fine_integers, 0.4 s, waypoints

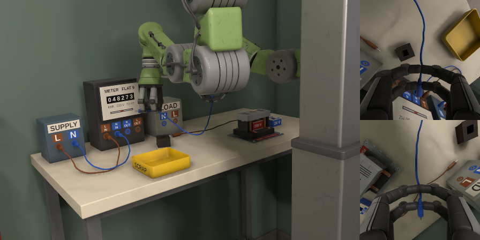R 513 -132 970, 7 5 -100, 70 71 9, 0, tips 18 -6 130, 18 4 130, -18 10 129, -18 -11 129. L 514 124 968, -9 13 -99, -68 72 16, 0, tips 18 6 129, 18 -4 129, -18 -11 129, -18 10 129. Base. Camera -510 695 1218, 81 -54 -23, -57 -82 -6
51349,-13177,96973,11786,28587,1138,0,1810,-644,13006,1842,388,13020,-1842,1038,12872,-1842,-1095,12872,51439,12354,96754,11432,-28791,-2472,0,1805,565,12915,1842,-408,12908,-1842,-1114,12858,-1842,1028,12859,0,0,0

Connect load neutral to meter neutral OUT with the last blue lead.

51170,-2541,95703,4237,30773,2248,0,1875,1465,11272,1842,-2620,10147,-1842,-1951,10470,-1842,1891,10431,51293,16031,95502,4080,-30887,-4141,0,1831,-1411,11298,1842,2505,10293,-1842,1869,10552,-1842,-1913,10489,-4,-2,1
